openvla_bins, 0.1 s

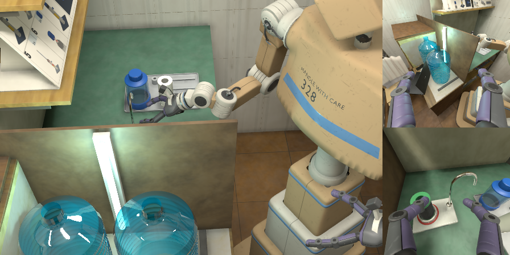R -154 -51 1735, -82 23 53, 21 -73 65, 69, tips 0 -43 146, 0 42 146. L 301 203 1128, -76 -7 64, 52 -65 55, 126, tips 0 75 146, 0 -74 147. Base. Camera 1463, -3 -66 -75

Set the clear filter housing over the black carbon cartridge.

130 113 139 129 130 132 140 128 128 128 128 128 128 128 128 128 128 128 128 255 128 128 128 128 128 128 128 128 128
